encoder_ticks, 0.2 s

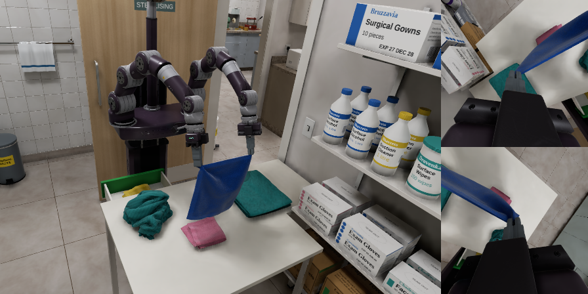R joints -18 27 16 74 -9 44 -21, 579 -45 1190, 34 -1 -94, 66 -71 24, 4. L joints 2 21 21 77 1 41 -49, 580 207 1190, 34 0 -94, -67 -70 -24, 2. Torso joints 839. Base. Camera 1437 -533 1815, -72 49 -48, 51 85 10
1841,2360,2230,2890,1942,2549,1812,4,2075,2289,2287,2928,2063,2511,1494,2,839,0,0,2048

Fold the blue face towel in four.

1842,2360,2230,2890,1939,2550,1812,1,2075,2290,2286,2927,2060,2510,1496,0,839,0,0,2048
